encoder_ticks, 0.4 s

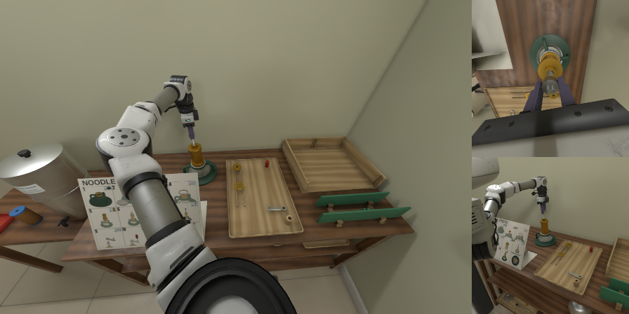R joints -42 106 100 57 72 91 -114, 880 159 272, 0 0 -100, 98 19 0, 29. Torso joints 667. Base. Camera 252 -6 703, 73 -5 -69, -7 -100 0
1569,3253,3184,2691,2863,3079,748,29,667,0,0,2048

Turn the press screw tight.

1567,3230,3147,2686,2899,3096,1348,23,667,0,0,2048
